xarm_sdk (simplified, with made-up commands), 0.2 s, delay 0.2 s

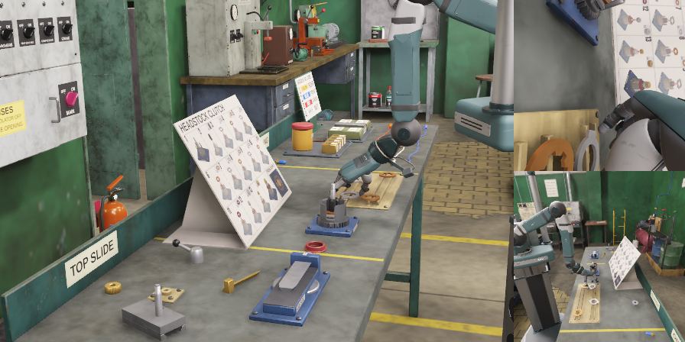R 302 412 18, 55 8 -83, -14 99 0, 47, tips 15 4 124, 15 88 125, 6 43 74. Base. Camera -1414 890 543, 96 -13 -25, -14 -99 -2
arm.set_servo_cartesian([302.2, 411.9, 18.1, -179.9, 34.0, -171.9])
arm.set_gripper_position(413)
arm.move_thumb(15.1, 4.0, 124.4)
arm.move_index(14.8, 88.0, 125.0)
arm.move_middle(6.4, 43.3, 74.1)
base.move(0.0, 0.0, 0.0)

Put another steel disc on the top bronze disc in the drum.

arm.set_servo_cartesian([302.2, 411.8, 18.2, -179.9, 34.0, -171.9])
arm.set_gripper_position(316)
arm.move_thumb(15.2, 10.1, 124.3)
arm.move_index(14.8, 78.0, 125.0)
arm.move_middle(6.4, 43.3, 74.0)
base.move(-0.1, 0.0, 0.0)
